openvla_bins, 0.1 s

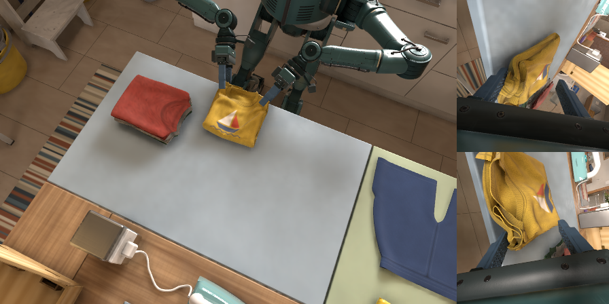R -11 -223 1083, -2 99 16, -20 15 -97, 82. L 121 -166 1065, -66 71 26, -22 15 -96, 82. Base. Camera 978, 2 -37 -93

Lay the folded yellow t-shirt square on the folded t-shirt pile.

128 128 129 128 128 129 165 128 128 129 128 128 128 165 128 128 128
